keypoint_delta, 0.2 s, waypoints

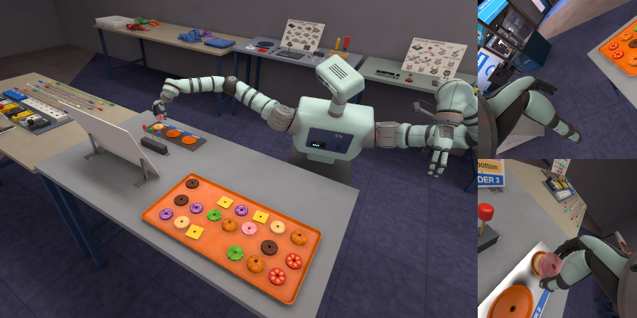R -384 674 1235, 1 100 0, -85 1 52, 52, tips 13 7 105, 18 71 105, 3 71 105. L 569 451 601, 0 100 0, 28 0 96, 81, tips 13 10 103, 18 -89 104, 3 -90 105. Base. Camera 782, 2 61 80, 100 -4 0

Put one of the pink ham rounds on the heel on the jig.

R475506523485502508510500493t500503500i500498500m500499500 L500500500 B500500500
